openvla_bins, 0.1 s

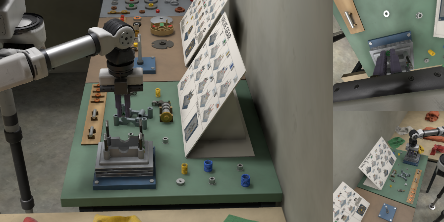R -115 2 1472, 1 86 51, 100 -3 2, 9. Base. Camera 890, -1 -86 -51

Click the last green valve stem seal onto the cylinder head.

122 123 113 128 128 128 0 128 128 128
